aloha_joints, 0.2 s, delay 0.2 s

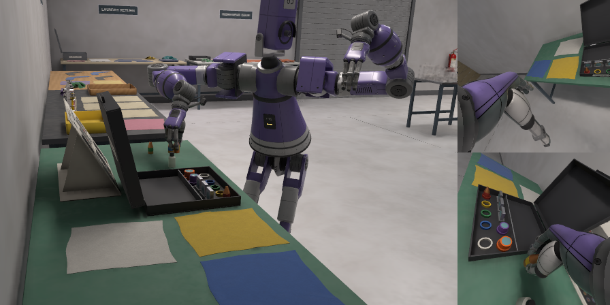R joints 104 83 -88 141 49 -65 63, 407 -245 110, 0 0 -100, 100 8 0, 16, tips 15 30 124, 24 61 125, 6 62 125, -10 43 56. L joints 40 91 37 121 98 -101 32, 351 364 383, 0 0 -100, -100 0 0, 96, tips 15 12 123, 21 -106 124, 4 -106 125, -13 -107 122. Torso joints 434. Base. Camera 1854 599 556, -88 -38 -27, -41 91 3
[0.696, 1.592, 0.642, 2.106, 1.714, -1.771, 0.559, 1.00, 0.015, 0.012, 0.123, 0.021, -0.106, 0.124, 0.004, -0.106, 0.125, -0.013, -0.107, 0.122, 1.808, 1.444, -1.534, 2.463, 0.854, -1.138, 1.095, 0.17, 0.015, 0.030, 0.124, 0.024, 0.061, 0.125, 0.006, 0.062, 0.125, -0.010, 0.043, 0.056, 0.434, 0.000, 0.000, 0.000]

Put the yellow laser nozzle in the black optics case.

[0.694, 1.585, 0.639, 2.110, 1.709, -1.772, 0.559, 1.00, 0.015, 0.012, 0.123, 0.021, -0.106, 0.124, 0.004, -0.106, 0.125, -0.013, -0.107, 0.122, 1.854, 1.166, -1.581, 2.409, 0.803, -1.246, 1.223, 0.02, 0.016, 0.044, 0.120, 0.023, 0.055, 0.123, 0.006, 0.054, 0.122, -0.010, 0.043, 0.056, 0.436, 0.000, 0.000, 0.000]
